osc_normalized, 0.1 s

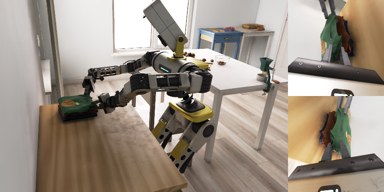R 437 -396 67, 47 79 -39, 27 29 92, 25. L 434 -230 67, 49 -78 -39, -28 28 -92, 24. Base. Camera 805 1040 710, -44 -80 -41, -88 47 3

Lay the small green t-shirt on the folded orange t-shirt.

[-0.011, -0.039, 0.004, 0.010, 0.007, -0.011, 0.54, -0.014, 0.042, 0.002, -0.016, 0.015, 0.010, 0.55, 0.000, 0.000, 0.000]
